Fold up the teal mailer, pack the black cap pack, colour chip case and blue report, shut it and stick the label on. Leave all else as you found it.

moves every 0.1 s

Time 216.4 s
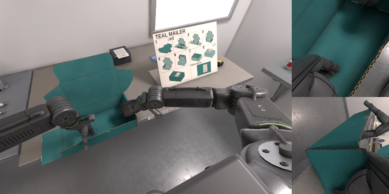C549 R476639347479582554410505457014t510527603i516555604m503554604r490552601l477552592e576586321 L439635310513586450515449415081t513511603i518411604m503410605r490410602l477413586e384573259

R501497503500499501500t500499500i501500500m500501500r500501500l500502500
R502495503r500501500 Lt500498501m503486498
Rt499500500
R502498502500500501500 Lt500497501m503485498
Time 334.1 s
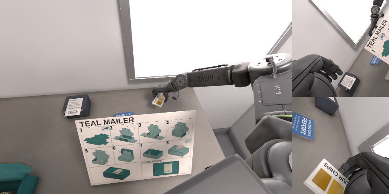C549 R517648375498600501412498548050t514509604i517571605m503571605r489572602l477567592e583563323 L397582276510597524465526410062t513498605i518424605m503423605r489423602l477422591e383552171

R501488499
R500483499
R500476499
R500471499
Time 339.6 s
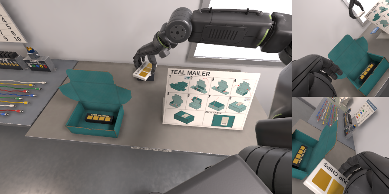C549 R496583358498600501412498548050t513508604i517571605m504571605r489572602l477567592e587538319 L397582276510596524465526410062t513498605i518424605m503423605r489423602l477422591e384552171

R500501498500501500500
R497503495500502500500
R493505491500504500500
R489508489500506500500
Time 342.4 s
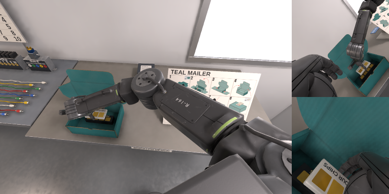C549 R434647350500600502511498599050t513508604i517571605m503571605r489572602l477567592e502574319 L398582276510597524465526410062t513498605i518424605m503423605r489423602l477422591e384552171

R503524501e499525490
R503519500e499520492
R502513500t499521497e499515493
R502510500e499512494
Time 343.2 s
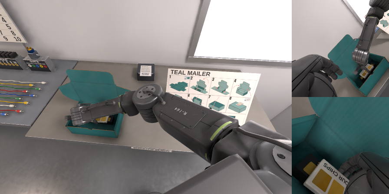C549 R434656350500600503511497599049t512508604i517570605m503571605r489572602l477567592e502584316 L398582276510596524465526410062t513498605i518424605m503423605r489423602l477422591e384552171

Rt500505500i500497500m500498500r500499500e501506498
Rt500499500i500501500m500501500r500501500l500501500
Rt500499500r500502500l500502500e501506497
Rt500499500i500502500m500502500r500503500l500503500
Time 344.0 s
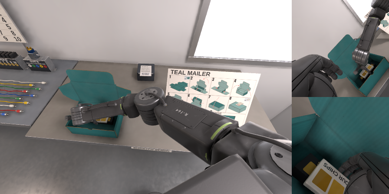C549 R434656350500600503511497599058t512504604i518575605m503575605r489576602l477572592e503586315 L398582276510596524465526410062t513498605i518424605m503423605r489423602l477422591e384552171

hold
Rt500497500i500502500m500502500r500502500l500504499
Ri500502500m500503500l500504498
Ri500502500
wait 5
R502499499
hold
hold
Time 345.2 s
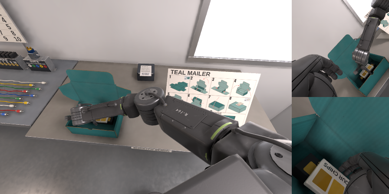C549 R434656350500600503511497599065t512500604i518578605m503578605r489578602l477576591e503586315 L398582276510596524465526410062t513498605i518424605m503423605r489423602l477422591e384552171

hold
R502490500
R502479500
R501463500e504474515
R501452499e500456518
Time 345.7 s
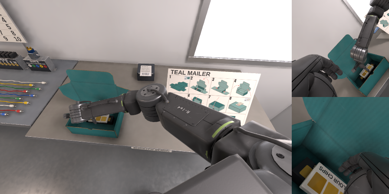C549 R434652350500600503511497599065t512500604i518578605m503578605r489578602l477576591e504583318 L398582276510596524465526410062t513498605i518424605m503423605r489423602l477422591e384552171

R503444496e498439519
R506442493l499504499e500433516
R513444486e504430513
R521448481t500499500i500502500m500501500r500502500l499504499e510432509
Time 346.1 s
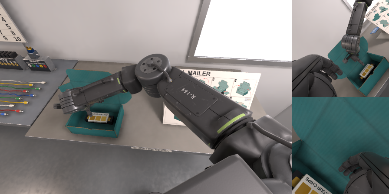C549 R435631348499600503511497599065t512500604i518578605m503578605r489578602l477579590e505561324 L398581276510596524465526410062t513498605i518424605m503423605r489423602l477422591e384552171

R534453481499499499500l500502499e518430507
R546460485499497499500t500498500i500502500m500502500r500502500l500502499e525430504
R555465489499496499500e533432501
R559469492498497499500t500498500i500502500m500502500r500502500l500503499e541443501
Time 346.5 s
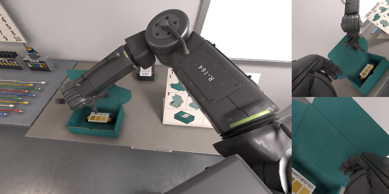C549 R448617342499600504507496600069t512498604i518580605m503580605r489580602l477580590e513537326 L398582276510596524465526410062t513498605i518424605m503423605r489423602l477422591e384552171

R560470494498497499500e548454501
R561471495498497499500t500498500i500502500m500502500r500503500l500503499e550456497
R561472497499496499500e554460494
R561472499499496499500t500498500i500502500m500503500r500502500l500502499e559467492
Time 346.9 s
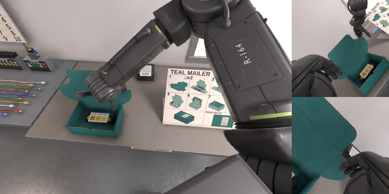C549 R469607340499600502503498600073t512496604i518582605m503582605r489583602l477582589e531521325 L398582276510596524465526410062t513498605i518424605m503423605r489423602l477422591e384552171

R562474503499496499500e566478492
R562476506499496499500t500498500i500502500m500502500r501502500l499502499e571485490
R563479511499496499500m500502500e574492486
R562481514499496499500t501498500i500502500r500502500l500502499e578503484
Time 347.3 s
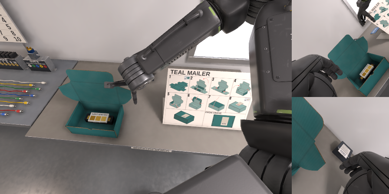C549 R487599342499600502499498600077t512494604i518584605m503584605r489585602l477583588e555514322 L398582276510596524465526410062t513498605i518424605m503423605r489423602l477422591e384552171

R562482517499496499500r500502500e583519482
R561484519500496499500t500498500i500502500m500502501r500502500l500503498e585535480
R561486522500496499500r500502500e581547476
R560488524500496500500t500498499i500502499m500503500r500502500l499502499e573556472
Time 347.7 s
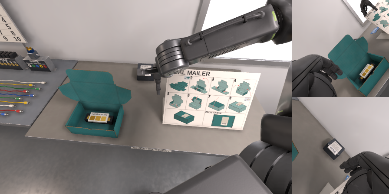C549 R510592349499600501493499600080t513492604i518586605m503587606r490587602l477584588e584524315 L397581276510596524465526410062t513498605i518424605m503423605r489423602l477422591e383552171

R560488526500497500500e563560469
R559489526500497500500t500498500i500503499m500502500r500502500l499504498e552559467
R560489526500497499500t500498500i500504499e540552467
R556490524500497499500m500501500
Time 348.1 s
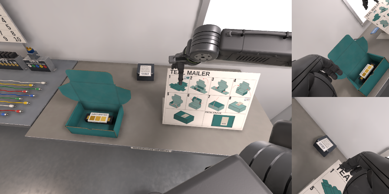C549 R528589357499600501489499599080t513490603i518586605m503589605r490589602l476587586e603544303 L397582276510596524465526410062t513498605i518424605m503423605r489423602l477422591e383552171

R540493516500498499500
R520496508
hold
hold
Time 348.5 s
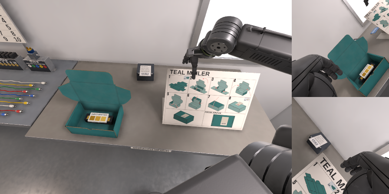C549 R540587363499600500486500599080t513490603i518589604m503590605r490590602l476588586e608550298 L397582276510597524465526410062t513498605i518424605m503423605r489423602l477422591e383552171

hold
hold
hold
hold
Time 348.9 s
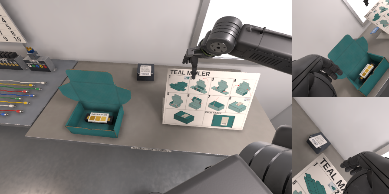C549 R540587363500600500486500599080t513490603i518589604m503590605r490590602l476588586e608550298 L397582276510597524465526410062t513498605i518424605m503423605r489423602l477422591e383552171

R500500498
hold
hold
R500499499
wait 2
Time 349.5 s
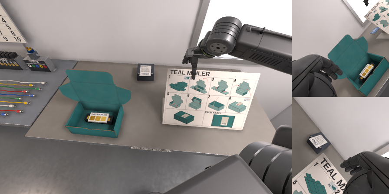C549 R540587362500600500486500599080t513490603i518589604m503590605r490590602l476588586e608550298 L397582276510597524465526410062t513498605i518424605m503423605r489423602l477422591e383552171

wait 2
Ri501500500r500493501l500498501
Rm501500500r500468497l502483506
Ri502500500m502500500r501447476l505456499
Rr502453460l506447476
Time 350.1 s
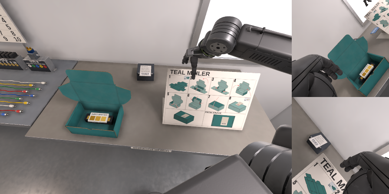C549 R540587362500600500486500599080t513490603i519589604m504590605r491547591l479558591e608550298 L397582276510597524465526410062t513498605i518424605m503423605r489423602l477422591e383552171

Rr502475458l504463460
Rr501495474
Rl500501485
Rl500501496
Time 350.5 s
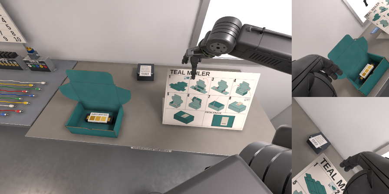C549 R540587362500600500486500599080t513490603i520589604m505590605r492534556l482533552e608550298 L397582276510597524465526410062t513498605i518424605m503423605r489423602l477422591e383552171

Rr500500499
B501498501
Rl500500499 B502491504
B505481509
B507470514
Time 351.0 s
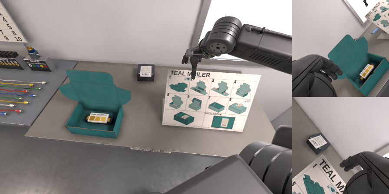C549 R541586363500600501486499599080t513490603i520589604m505590605r492534556l482533551e609550300 L398582276510596525465527410062t513498605i518424605m503423605r489423602l477422591e385552173

B510460519
B512452522
B515446526
B516440528
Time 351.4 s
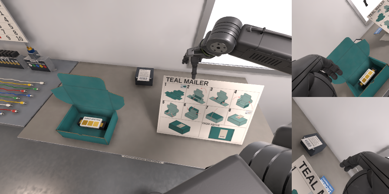C549 R540587363500600500487500599080t513490603i520589604m505590605r492534556l482533551e608550299 L398582276510596524465526410062t513498605i518424605m503423605r489423602l477422591e383552172

B517436530
B517434531
B518434532
B518435531
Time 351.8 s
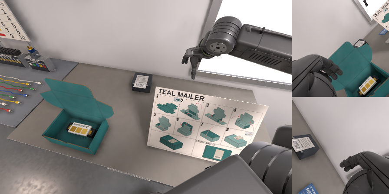C549 R540587362500600500486500599080t513490603i520589604m505590605r492534556l482533551e608550299 L397582276510596524465526410062t513498605i518424605m503423605r489423602l477422591e383552172

B517438529
B515443526
B513450524
B511458520
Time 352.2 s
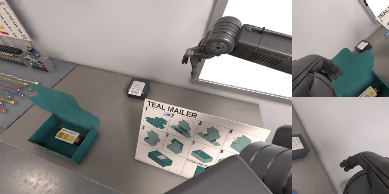C549 R540587362499600500486500599080t513490603i520589604m505590605r492534556l482533551e608550300 L397582276510597524465526410062t513498605i518424605m503423605r489423602l477422591e385552171

B509466516
B506476511
B503486507
hold
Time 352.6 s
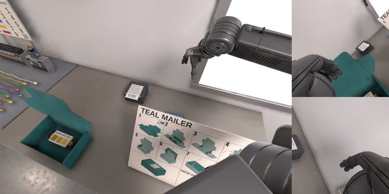C549 R540587362499600500486500599080t513490603i520589604m505590605r492534556l482533551e607550297 L397581276509597524465526410062t513498605i518424605m503423605r489423602l477422591e382552170

hold
hold
hold
hold
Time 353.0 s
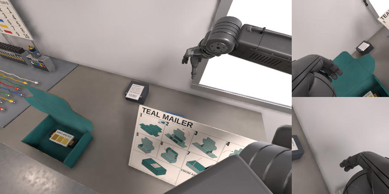C549 R540586362500600501486499599080t513490603i520589604m505590605r492534556l482533551e608550299 L397582276510596524465526410062t513498605i518424605m503423605r489423602l477422591e384552172

hold
hold
hold
hold
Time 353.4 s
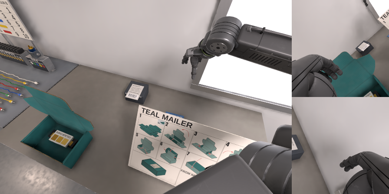C549 R540587362500600500486500599080t513490603i520589604m505590605r492534556l482533551e608550298 L397582276510597524465526410062t513498605i518424605m503423605r489423602l477422591e383552171

hold
hold
hold
hold
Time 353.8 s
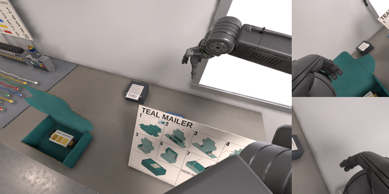C549 R540587362500600500486500599080t513490603i520589604m505590605r492534556l482533551e608550298 L397582276510597524465526410062t513498605i518424605m503423605r489423602l477422591e383552171

hold
hold
hold
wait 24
R500521498500507500500
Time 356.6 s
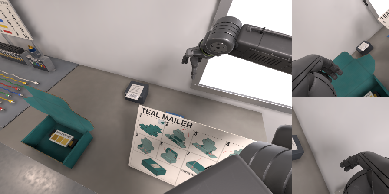C549 R540587362500600500486500599080t513490603i520589604m505590605r492534556l482533551e608550298 L397582276510597524465526410062t513498605i518424605m503423605r489423602l477422591e383552171

R500544497500513500500
R499561496500518500500
R499564496500519500500e490504517
R499564496500520500500
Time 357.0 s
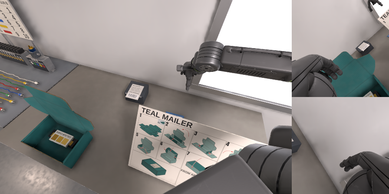C549 R540604362500600500505500600080t513490603i520589604m505590605r492534556l482533551e605551302 L397582276510597524465526410062t513498605i518424605m503423605r489423602l477422591e383552171

R499564496500520500500
R499564495501518500500
R499563495501515500500
R498561494501510500500
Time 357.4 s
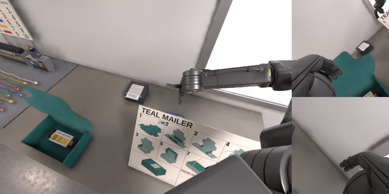C549 R539624361500600500525500597080t513490603i520589604m505590605r492534556l482533551e598553311 L397582276510597524465526410062t513498605i518424605m503423605r489423602l477422591e383552171

R498558493500506500500
R497554490e483524514
R496549487
R495544483
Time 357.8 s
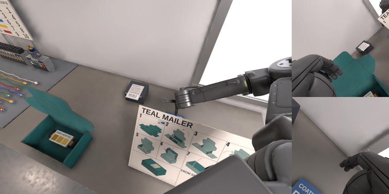C549 R539645358501600500532500595080t513490603i520589604m505590605r492534556l482533551e591561317 L397582276510597524465526410062t513498605i518424605m503423605r489423602l477422591e383552171

R494538482
R496525486
hold
hold
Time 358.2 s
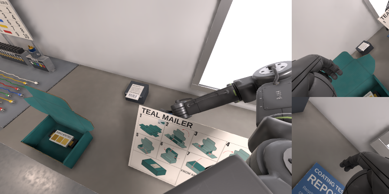C549 R537657353500600500532500595080t513490603i520589604m505590605r492534556l482533551e587566319 L397582276510597524465526410062t513498605i518424605m503423605r489423602l477422591e383552171

hold
hold
hold
hold
R500500499
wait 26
R499510498
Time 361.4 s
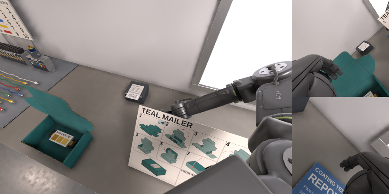C549 R537657353500600500531500595080t513490603i520589604m505590605r492534556l482533551e587566319 L397582276510597524465526410062t513498605i518424605m503423605r489423602l477422591e383552171

R498520496
R498524496
R500519497
R501511498
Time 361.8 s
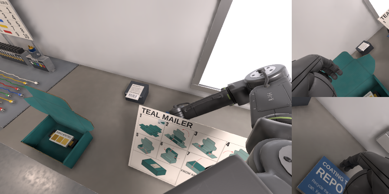C549 R536664352500600500531500595080t513490603i520589604m505590605r492534556l482533551e584570321 L397582276510597524465526410062t513498605i518424605m503423605r489423602l477422591e383552171

R501504499
hold
Rt500502501i500498501m500496501
Rm500495501
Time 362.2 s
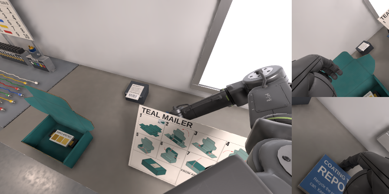C549 R536665353501600501531499595080t513490603i520589604m505590605r492534556l482533551e584571321 L397582276510596524465526410062t513498605i518424605m503423605r489423602l477422591e383552172

Rt500505501i500495501
Rt500503501i500497501m500498501
Rt500506502i500496501m500494501r500500499l501500499
Rt500511502i500494501m500491501r500500497l501500498
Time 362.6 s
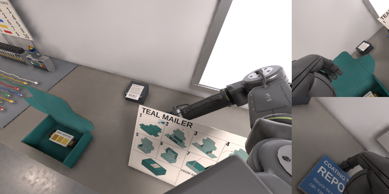C549 R536665353501600501531499595080t513493604i520584606m505589605r492534555l482533550e584571321 L397582276510596524465526410062t513498605i518424605m503423605r489423602l477422591e383552172

Rt500512502m500490501
Rt500510502l501500498
Rt500509502i500496501m500493501r500500498l501500498
Ri500495501r500500498
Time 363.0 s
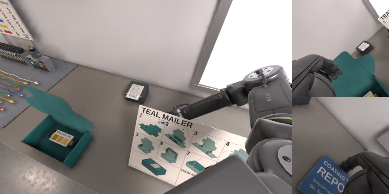C549 R536665353501600501531499595073t512498606i520582606m505585605r492534552l483533548e584571321 L397582276510596524465526410062t513498605i518424605m503423605r489423602l477422591e383552172

Rr500500498l500500498
Rr500500498l500500498
hold
Rt501508501r500500498l500500498
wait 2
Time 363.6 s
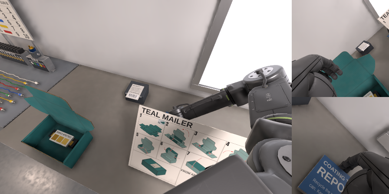C549 R536665353501600501532499595072t512498606i520582606m505585605r492533550l482533545e584571321 L397582276510596524465526410062t513498605i518424605m503423605r489423602l477422591e383552172

Ri499495500r500501498l500501499
hold
R501502499
R501500499
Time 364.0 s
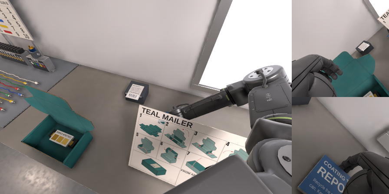C549 R536665353501600501531499595072t512498605i520581606m505585605r492534548l482534544e584571321 L397582276510596524465526410062t513498605i518424605m503423605r489423602l477422591e383552172

R501498499t501509501i500495501m500494501r499501499l500501499
R502495501
R503492503i500493501m500496500
R505490508
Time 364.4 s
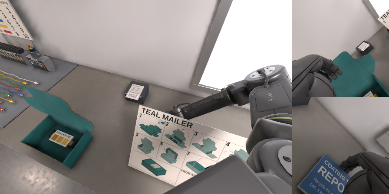C549 R536664353500600500531500595070t513499605i520581606m505582606r491535547l482535543e585570320 L397582276510597524465526410062t513498605i518424605m503423605r489423602l477422591e383552171

R506488513
R507485516
R507481517
R506477513
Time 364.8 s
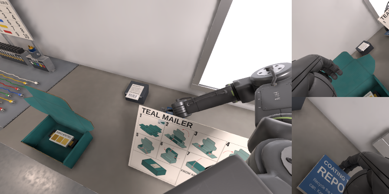C549 R538659358500600500532500595070t513498605i520581606m505581605r491535547l482535543e587567319 L397582276510597524465526410062t513498605i518424605m503423605r489423602l477422591e383552171

R504477508
R502478504
R501482501
R501487500
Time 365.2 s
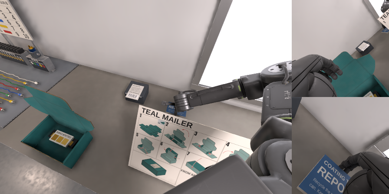C549 R539651360500600500532500595070t513498605i520581606m505581605r491535547l482535543e590564317 L397582276510597524465526410062t513498605i518424605m503423605r489423602l477422591e383552171

R501491499
hold
hold
hold
R500497500
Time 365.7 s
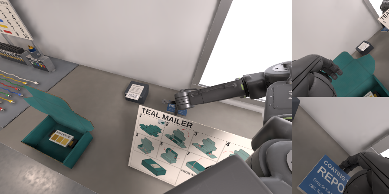C549 R539649360500600500531500595070t513498605i520581606m505581605r491535547l482535543e591563317 L397582276510597524465526410062t513498605i518424605m503423605r489423602l477422591e383552171

R500495500
R500491499
R501488499
R501483499
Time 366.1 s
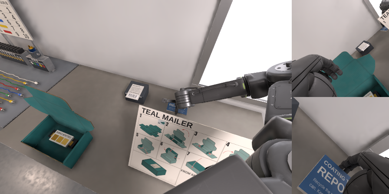C549 R539647360500600500532500595070t513498605i520581606m505581605r491535547l482535543e592562316 L397582276510597524465526410062t513498605i518424605m503423605r489423602l477422591e383552171

R500479499
R500474499
R499470499
R498465501500499500500
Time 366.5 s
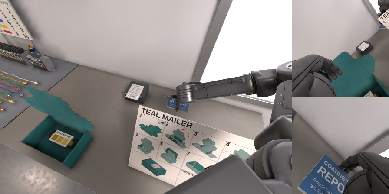C549 R539638360500600500531500595070t513498605i520581606m505581605r491535547l482535543e595560314 L397582276510597524465526410062t513498605i518424605m503423605r489423602l477422591e383552171

R497462501500498500500
R493458504500497500500
R488456506500495500500
R483456509500493500500
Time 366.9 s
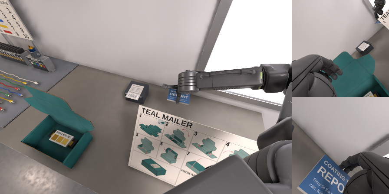C549 R537626361500600500529500596070t513498605i520581606m505581605r491535547l482535543e597556312 L397582276510597524465526410062t513498605i518424605m503423605r489423602l477422591e383552171

R478457511500492500500
R475459514500490500500e489485510
R473460515500489500500e486483512
R472462515500489500500t499509501m501498500r500501500
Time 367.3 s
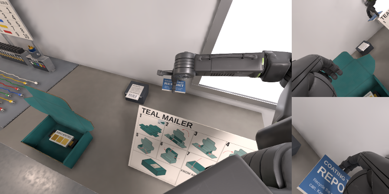C549 R528610366500600500517500598070t513498605i520581606m505581605r491535547l482535543e594552315 L397582276510597524465526410062t513498605i518424605m503423605r489423602l477422591e383552171

R471464515500489500500e483483513
R472466515501489500500e482479512
R474469514501489501500
R477472512501490501500
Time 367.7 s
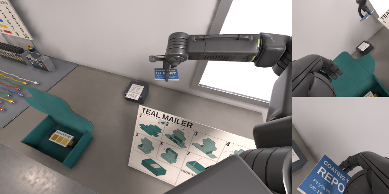C549 R520599371501600500506500600070t512498605i520581606m506582605r491536547l482535543e588545319 L397582276510597524465526410062t513498605i518424605m503423605r489423602l477422591e383552171

R480475511500492501500t502509501i499493501m499498500
R483478510500493500500
R485481508500494500500
R487485506501495500500
